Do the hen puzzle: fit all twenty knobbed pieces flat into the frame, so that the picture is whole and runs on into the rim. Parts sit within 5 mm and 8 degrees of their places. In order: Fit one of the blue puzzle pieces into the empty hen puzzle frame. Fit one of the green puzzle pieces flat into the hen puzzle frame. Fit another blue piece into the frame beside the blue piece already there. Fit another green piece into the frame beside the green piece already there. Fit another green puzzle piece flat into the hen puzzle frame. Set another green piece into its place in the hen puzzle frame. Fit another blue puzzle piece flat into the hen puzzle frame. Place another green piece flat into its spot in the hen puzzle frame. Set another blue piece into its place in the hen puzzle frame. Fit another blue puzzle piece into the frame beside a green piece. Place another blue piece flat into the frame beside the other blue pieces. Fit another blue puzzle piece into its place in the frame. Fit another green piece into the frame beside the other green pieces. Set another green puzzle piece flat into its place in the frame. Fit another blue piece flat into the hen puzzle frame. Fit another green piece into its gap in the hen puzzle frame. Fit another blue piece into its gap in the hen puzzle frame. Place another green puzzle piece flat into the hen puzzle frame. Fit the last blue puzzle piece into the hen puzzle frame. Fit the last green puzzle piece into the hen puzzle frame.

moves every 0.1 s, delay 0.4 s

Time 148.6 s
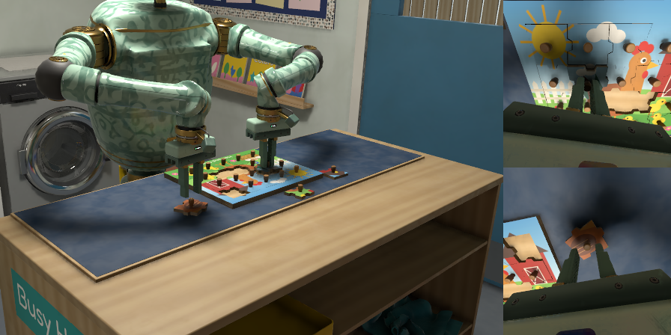C520 R471626562500600500431500428028e399562564 L516629621500600500413500450011e545569686

R499513501 L499505500
R500510501 L500505500
R500507500500500500472 L500505501
L500505501
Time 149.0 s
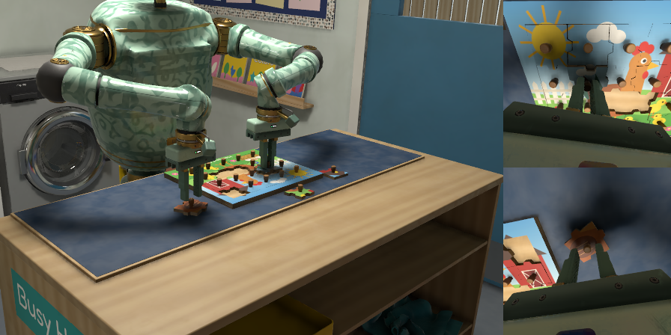C520 R471630562500600500431500428028e399564564 L516630620500600500413500450011e545569686

L500504501
hold
hold
L499501500
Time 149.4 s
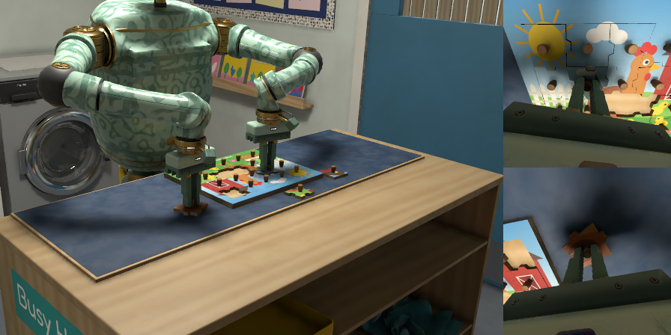C520 R471633562500600500431500428012e399566564 L516632621500600500413500450011e545571686

hold
hold
hold
L500501500500500500517
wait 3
R500498501
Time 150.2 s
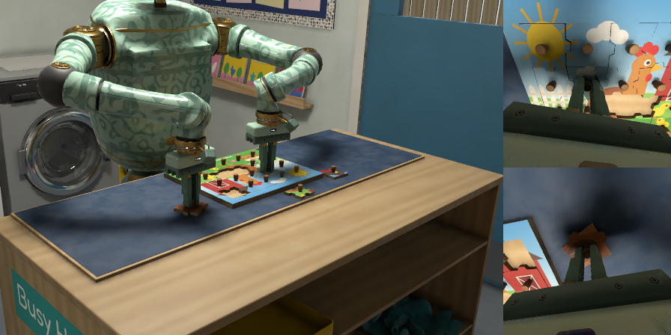C520 R471633562500600500431500428012e399566564 L516632621500600500413500450011e545571686

R500492501 L500499501
R500483502 L500496501
R501476505500501500500 L499492501
R506475513500503500500 L501486501
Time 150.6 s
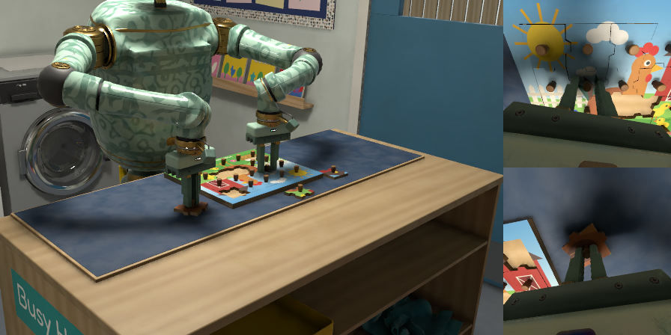C520 R471632562500600500431500428012e399565564 L516632620500600500413500450028e545571686

R512480525500506500500 L504480501
R519488539500509500500 L513480502500503500500
R525495551500512500500 L526484503500506500500
R529500558500513500500 L540490504500508500500
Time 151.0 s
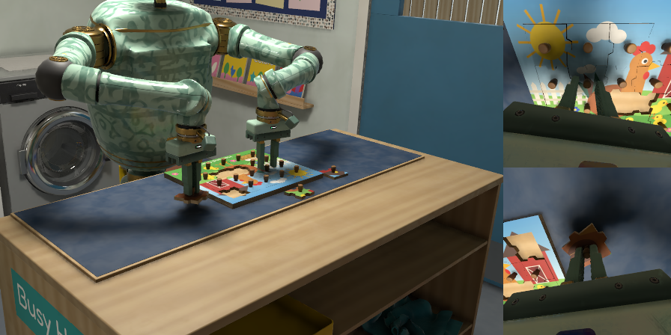C520 R471624564500600500430500429012e399562564 L516630621500600500413500450028e545570686

R530501562501514500500 L552496505500510500500
R529501562501514500500 L559500505500512500500
R529501561500514500500 L562501505500513500500
R526504554500513500500 L556503505500512499500
